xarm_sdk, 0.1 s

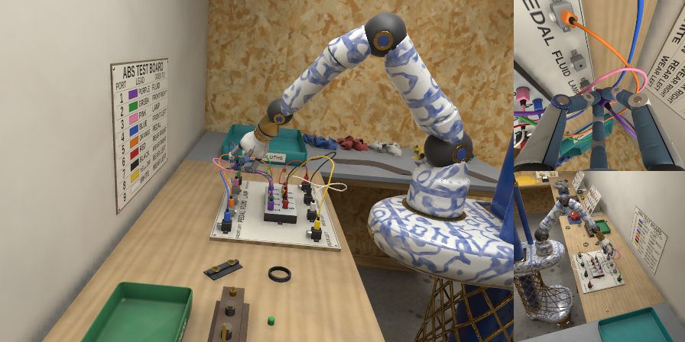R 603 -194 147, 44 -41 -80, 61 -52 60, 6, tips 0 -6 143, 12 5 145, -12 5 146. Base. Camera 534 955 516, 1 -95 -31, -100 -4 8
arm.set_servo_cartesian([602.7, -193.7, 147.3, 143.4, 1.0, 48.6])
arm.set_gripper_position(34)
arm.move_thumb(0.0, -6.3, 143.3)
arm.move_index(12.3, 5.0, 145.3)
arm.move_middle(-12.1, 4.6, 145.5)
base.move(0.0, 0.0, 0.0)

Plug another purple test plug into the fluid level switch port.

arm.set_servo_cartesian([602.1, -193.3, 109.2, 142.3, 1.4, 49.1])
arm.set_gripper_position(78)
arm.move_thumb(0.0, 8.7, 133.3)
arm.move_index(-15.8, -9.0, 125.3)
arm.move_middle(15.9, -9.4, 125.5)
